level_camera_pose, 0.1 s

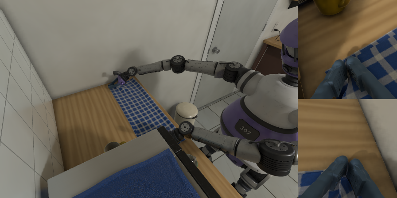R -276 725 918, -82 56 -15, -19 0 98, 2. L 27 724 409, -80 59 -14, -18 0 98, 2. Camera 744, 1 68 73, 100 -2 0
R431681479418556485481500598002 L507681352420559486482500598002

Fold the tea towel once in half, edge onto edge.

R431681479419556485481500598034 L507680352420559486482500598034
